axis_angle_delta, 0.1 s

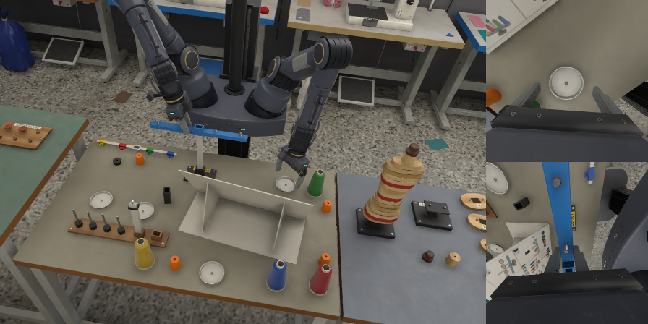R 318 -116 240, 0 30 -95, -100 1 0, 24. L 299 271 47, 9 -10 -99, -71 -71 0, 104. Base. Camera 1323 175 1099, -71 -6 -70, -14 99 6

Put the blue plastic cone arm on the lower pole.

right position: 0.0 -0.1 -0.3; rotation: 0.94 -0.15 0.31 0.1; gripper: 0.0
base: 0.0 0.0 0.0
